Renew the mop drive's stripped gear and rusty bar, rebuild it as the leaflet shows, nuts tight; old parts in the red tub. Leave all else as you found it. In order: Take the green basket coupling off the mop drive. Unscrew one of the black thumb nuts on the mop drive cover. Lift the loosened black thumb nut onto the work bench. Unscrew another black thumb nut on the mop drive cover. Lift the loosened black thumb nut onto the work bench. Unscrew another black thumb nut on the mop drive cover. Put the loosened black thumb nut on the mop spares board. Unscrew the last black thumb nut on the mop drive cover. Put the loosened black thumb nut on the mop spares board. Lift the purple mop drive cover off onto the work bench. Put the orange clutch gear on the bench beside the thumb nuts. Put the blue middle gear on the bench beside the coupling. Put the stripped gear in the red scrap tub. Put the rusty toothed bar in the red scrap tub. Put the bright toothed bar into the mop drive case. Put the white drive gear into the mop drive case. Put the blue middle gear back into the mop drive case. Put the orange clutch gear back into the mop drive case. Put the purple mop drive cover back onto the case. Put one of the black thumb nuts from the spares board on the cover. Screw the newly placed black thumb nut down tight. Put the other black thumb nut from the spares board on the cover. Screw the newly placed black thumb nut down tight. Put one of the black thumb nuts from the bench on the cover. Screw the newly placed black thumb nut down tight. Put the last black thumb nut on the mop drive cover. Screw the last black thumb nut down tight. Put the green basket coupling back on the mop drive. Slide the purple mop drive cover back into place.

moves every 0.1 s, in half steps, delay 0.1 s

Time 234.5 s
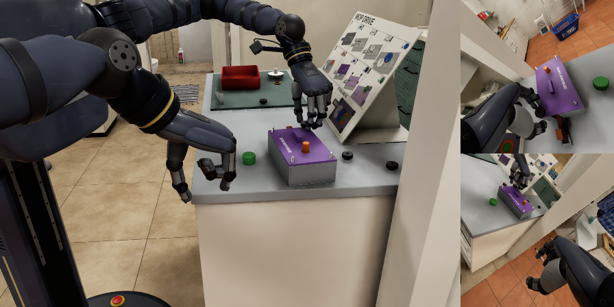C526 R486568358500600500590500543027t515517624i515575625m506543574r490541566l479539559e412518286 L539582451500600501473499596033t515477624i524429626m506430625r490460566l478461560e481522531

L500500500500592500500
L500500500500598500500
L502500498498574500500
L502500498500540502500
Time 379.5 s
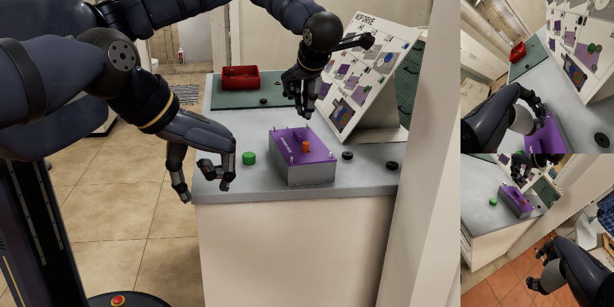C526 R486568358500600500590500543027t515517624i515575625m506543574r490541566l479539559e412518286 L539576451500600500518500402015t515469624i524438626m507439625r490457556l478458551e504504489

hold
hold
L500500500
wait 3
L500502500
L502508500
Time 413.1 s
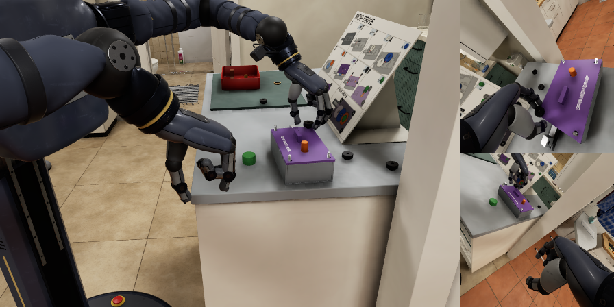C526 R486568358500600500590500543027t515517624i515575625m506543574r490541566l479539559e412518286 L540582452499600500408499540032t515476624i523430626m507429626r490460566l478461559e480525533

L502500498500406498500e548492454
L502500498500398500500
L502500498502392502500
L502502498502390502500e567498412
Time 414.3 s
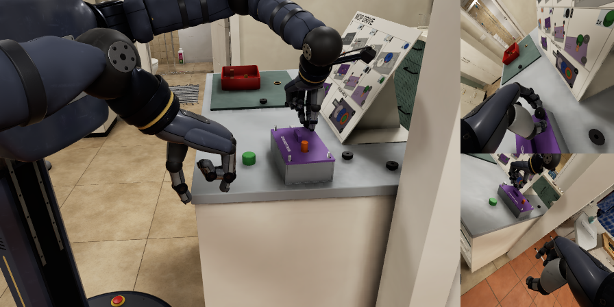C526 R486568358500600500590500543027t515517624i515575625m506543574r490541566l479539559e412518286 L541582451501600500516500401032t515476624i523430626m507429626r490460566l478461560e505512490

L500500502500498502500
L500500500
hold
Lt500496500i500506500m500506500
Le498490498
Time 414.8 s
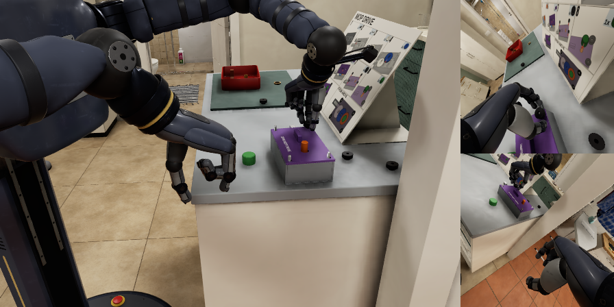C526 R486568358500600500590500543027t515517624i515575625m506543574r490541566l479539559e412518286 L541582451500600500517500402032t515476624i523430626m507429626r490460566l478461560e505512490

Lt500496500i500506500m500506500
L500498500500502500500t500496500i500506500m500506500e498486496
Li500506500m500506500e498486496
L500500500500502500500t500496500i500506499m500501499
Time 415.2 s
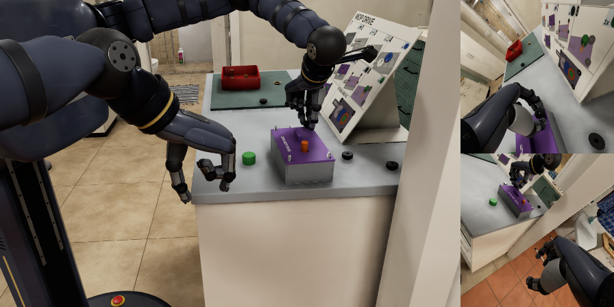C526 R486568358500600500590500543027t515517624i515575625m506543574r490541566l479539559e412519286 L541582451500600500516500401019t515471624i524437626m507437626r490460566l478461560e505509489

Lt500498499i500502499m500503498
Lt501491497i499505498m499506497r500499498l501500499
L500500500500516500500t501486496i499507498m499508497r500500497l501500497
L500500500500558500500i499507498
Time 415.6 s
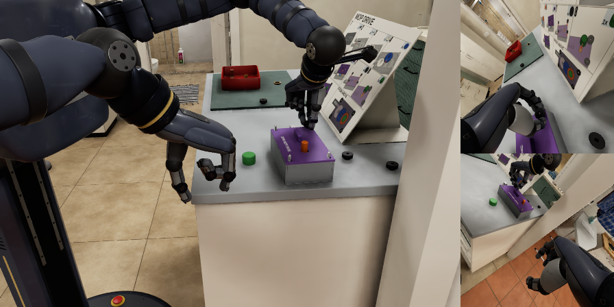C526 R486568358500600500590500543027t515517624i515575625m506543574r490541566l479539559e412519286 L541582451500600500514500401017t515470624i524439625m506438625r490460565l479461559e505509489

L498500500500596500500r500500497
L498498500500610500500r500500497l501500498
L498500502500612500500t500485495i498508497m500508497l501499498
L498500502498612500500t500483495i498509497m500509497r500500497l501499498
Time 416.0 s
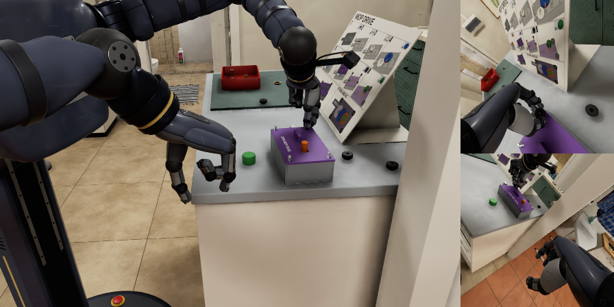C526 R486568358500600500590500543027t515517624i515575625m506543574r490541566l479539559e412519286 L541582451500600500446500416016t516470624i524440625m506439625r490460562l479460556e499507503

L498500502498612500500t500482494i498509497l500500498
L496500502500614500500m500509496r500499497l500500498e440534601
L498500502500610498500t500482494l500500498
L500500502498602498500r500499498l500499498
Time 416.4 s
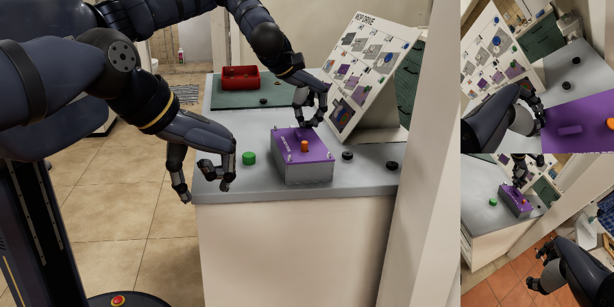C526 R486568358500600500590500543027t515517624i515575625m506543574r490541566l479539559e412518286 L540582451499600501401499486015t516469624i523440625m506439625r490460559l479460553e487513523

L500498502498594500500
L500498504498584500500
L502500504498574500500r500499499l500499499
L502500504498568500500
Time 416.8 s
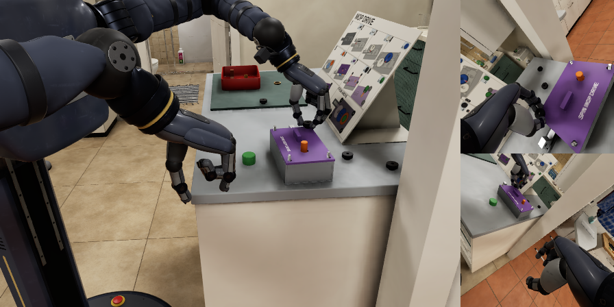C526 R486568358500600500590500543027t515517624i515575625m506543574r490541566l479539559e412519286 L540582451500600501415499553015t516469624i523440625m507439625r490459557l478459552e479517532

L502498502498566500500
L504498502498566500500r499499499
L504498502498566500500e511520493
L502498502500568500500e523532484
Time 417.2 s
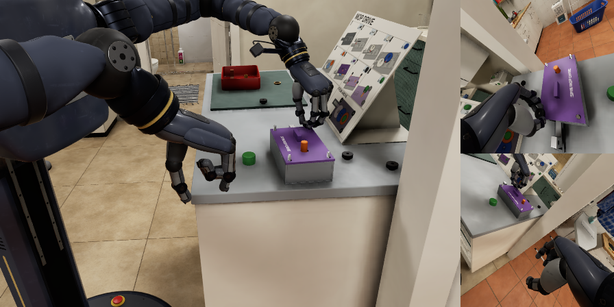C526 R486568358500600500590500543027t515517624i515575625m506543574r490541566l479539559e412519286 L541582451501600500452500588015t516469624i523440625m507439625r490458556l478458551e480520532

L502498502500580502500e534540473
L502500500500592502500
L502500498498602502500
L502498498498606502500
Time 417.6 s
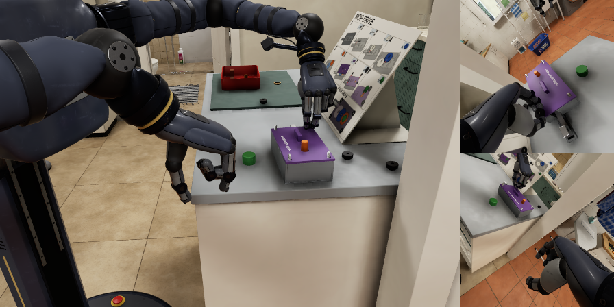C526 R486568358500600500590500543027t515517624i515575625m506543574r490541566l479539559e412519286 L541582452501600501514499599015t516469624i523440625m507439625r490458556l478458551e489526523

L500498498500578502500
L500498498500534500500
hold
Lt498486495i499507497m499507497r500499500
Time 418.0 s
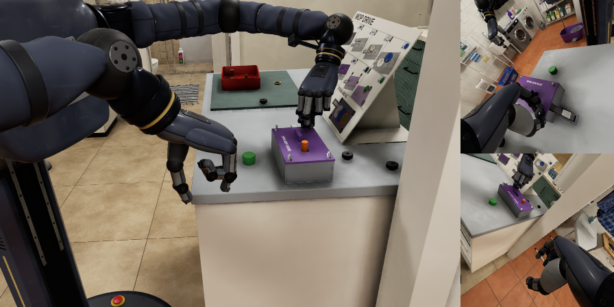C526 R486568358500600500590500543027t515517624i515575625m506543574r490541566l479539559e412519286 L541582451500600500556500583015t516469624i523440625m507439625r490458556l478458551e495527516

Lt498488496i499506498m499506498
Lt499490497i500505498m500505498
Lt500496499i500502499m500502499
Lt501500500i500499500m501500500r500501500
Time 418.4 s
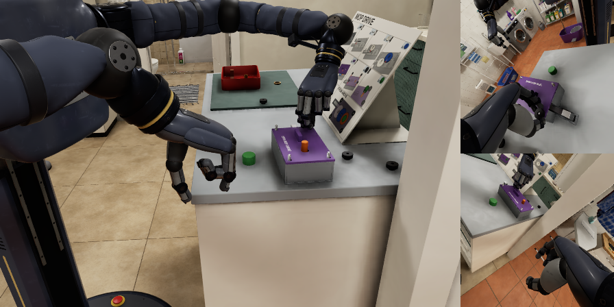C526 R486568358500600500590500543027t515517624i515575625m506543574r490541566l479539559e412519286 L541582451500600500556500583016t515470624i524440625m506438625r490457556l478458551e495527515

L500498500500496500500t501502500i499498500m500498500
L500498500500488500500t501503500i499497500m500497500
L498500500500454500500t500504500i500496500m500496499
L498500502500414500500t500506500i500492500m500493500r500501502l500501501
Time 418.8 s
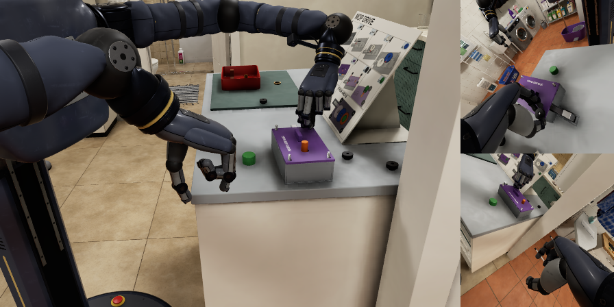C526 R486568358500600500590500543027t515517624i515575625m506543574r490541566l479539559e412519286 L541582451500600500548500588022t515473624i523437625m507436625r490458556l478458551e492527519

L498500502500402500500t500503500r500501506l501502505e443492567
L498498502500404500500r500501505l500502504
L498500500498410500500l501502504
L498502498498420500500r500500502l500501504
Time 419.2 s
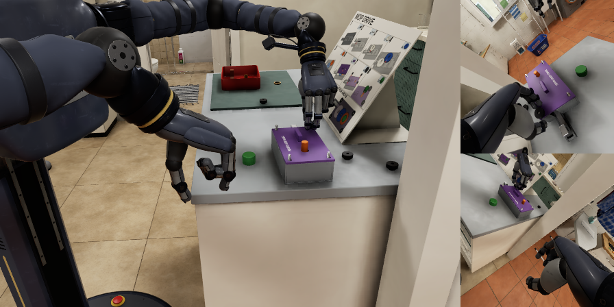C526 R486568358500600500590500543027t515517624i515575625m506543574r490541566l479539559e412518286 L541582452500600501479499598032t515477624i523430625m507430625r490459561l478460555e481526531

L500500498500426500500r500500502l501500504
L500500500500426500500r500500502
L500498500500426500500r500500502e496488500
L500500498500428500500r500500502l500500501
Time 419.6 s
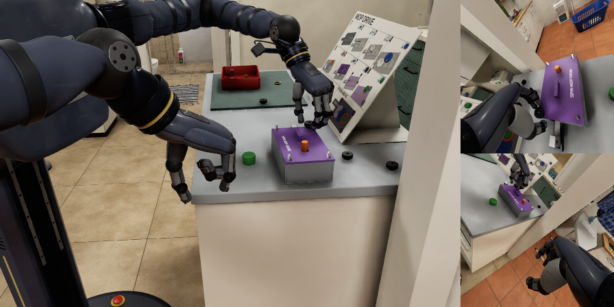C526 R486568358500600500590500543027t515517624i515575625m506543574r490541566l479539559e412518286 L541582452499600500429499570032t515477624i523430625m507429625r490459563l479461559e478524534

L500498498500422498500r500500502
L500500498500414500500
L502498498500408500500
L502500500502400500500
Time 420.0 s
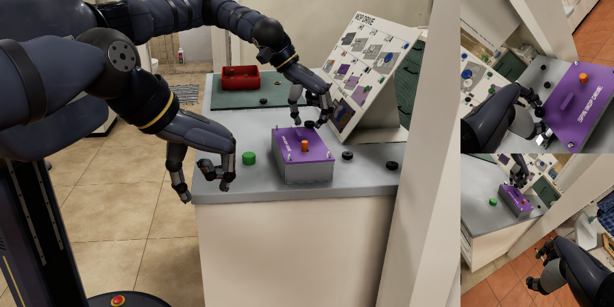C526 R486568358500600500590500543027t515517624i515575625m506543574r490541566l479539559e412518286 L541582451500600500403500525032t515477624i523430625m507429625r490459565l479461560e482524531

L502500500502392500500
L502500498502390500500
L502502498502390502500e561504409
Re500498500 L500502498500388502500e551490409
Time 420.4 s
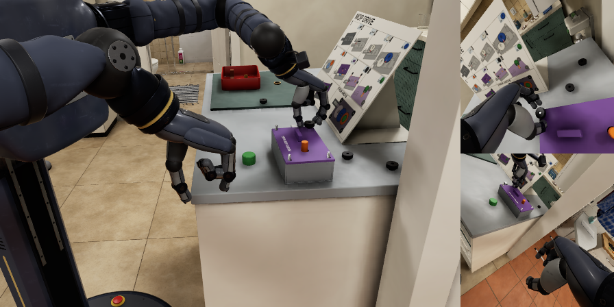C526 R486568358500600500590500543027t515517624i515575625m506543574r490541566l479539559e412518286 L541582451501600499420500440032t515477624i523430625m507429625r490459566l479461560e498525511

L498502498500388502500e541464412
L500500500502390504500e531450417
L500496500502398504500e522450426
L500498500500428502500e512460449
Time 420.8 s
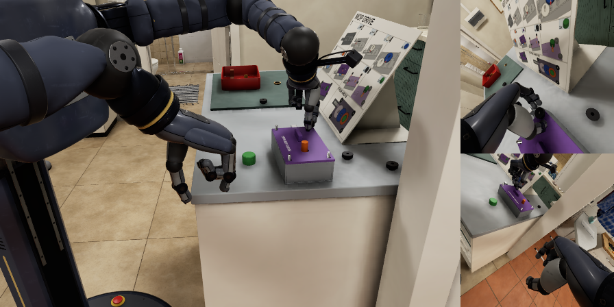C526 R486568358500600500590500543027t515517624i515575625m506543574r490541566l479539559e412518286 L541582451500600500490500400032t515477624i523430625m507429625r490459566l479461560e505516494

L500498500500460500500e504476474
L500498500500484500500
hold
hold
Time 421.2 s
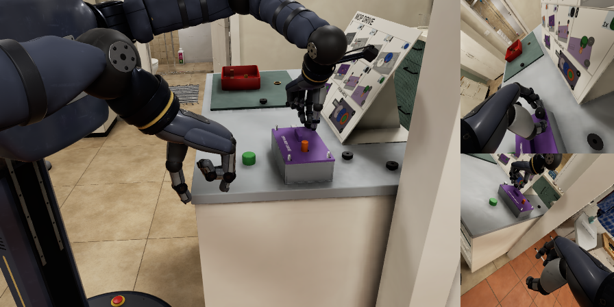C526 R486568358500600500590500543027t515517624i515575625m506543574r490541566l479539559e412518286 L542582451501600500518500402032t515477624i523430625m507429625r490459566l479461560e505513490

hold
hold
Lt500496500i501504500m500506499e498492500
L498500502m500506499
L498500500500502500500i500504500m500505500e498484496
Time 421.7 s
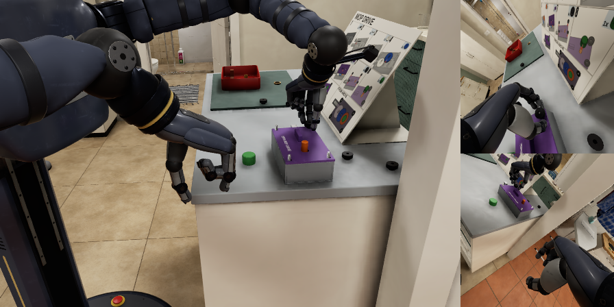C526 R486568358500600500590500543027t515517624i515575625m506543574r490541566l479539559e412518286 L541582451500600500517500401026t515474624i524433625m507434625r490459566l479461560e505512490

L500500500t500497500i500504500m500504500e498484496
L500498500500502500500t500497500i500504500m500504500e500492496
Li500504500m500505500
L500500500500502500500t499499500i500504500m500505500
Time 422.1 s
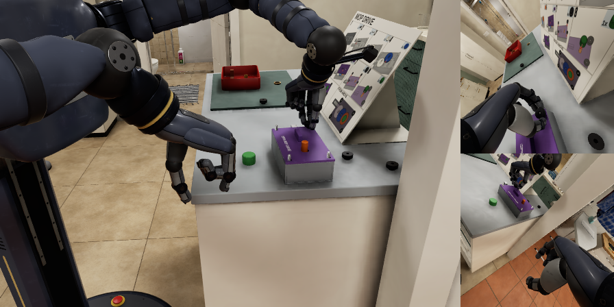C526 R486568358500600500590500543027t515517624i515575625m506543574r490541566l479539559e412518286 L541582451500600500516500401020t516472624i524437625m507437625r490459566l479461560e505510489

L500500500500510500500t499502500i500504500m500499500
L500500500500546500500t500499500i499500500m500501499
L500500500500584500500t501491498i499503499m499504498r500500499l500500499
L498500500500602500500t501483496i499507498m499509497r500500497l501500497
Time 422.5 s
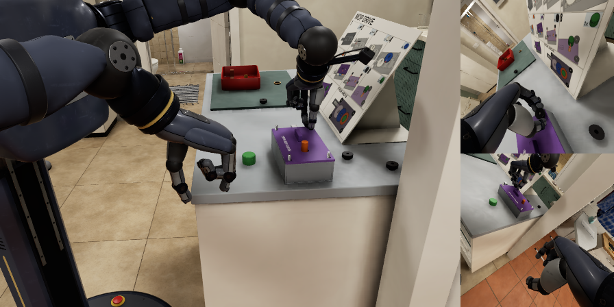C526 R486568358500600500590500543027t515517624i515575625m506543574r490541566l479539559e412518286 L541582451500600500482500402018t515471624i523438626m506439625r490459565l478461560e503508494

L498500500500606500500t501480494i499510496m499510496
L498500500500606500500t501482494r500500497
L498500500500606500500t500482494i498512496m500509496r500500497l501500497
L498498500500606500500
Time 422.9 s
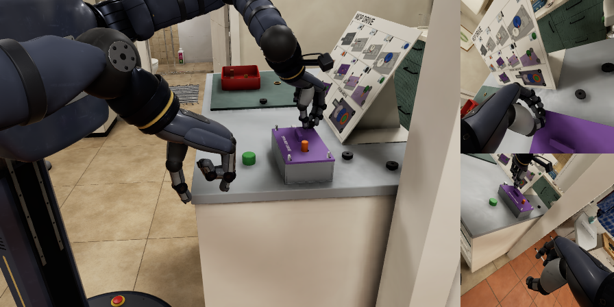C526 R486568358500600500590500543027t515517624i515575625m506543574r490541566l479539559e412518286 L541582451500600500416500446015t516468624i524438625m506440625r490459562l479461556e496509511

L498498500498606500500r500500497
L498500502498602500500r500499497l500500498
L500500502498598500500
L500498502498588500500r500499497l500500498
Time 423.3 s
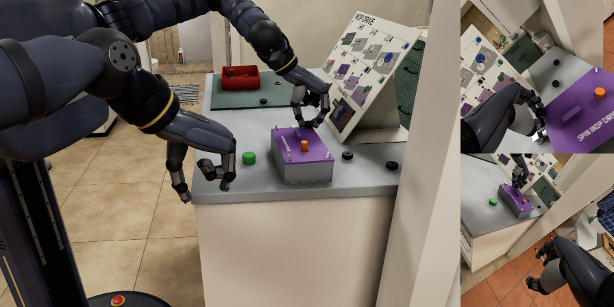C526 R486568358500600500590500543027t515517624i515575625m506543574r490541566l479539559e412518286 L541582451499600501402499521015t516469624i524438625m506440625r490459558l479461554e483515528

L500500502498576500500
L500500502498572500500
L502500502498570500500t499482494r499499499l500499499
L502500502498568500500
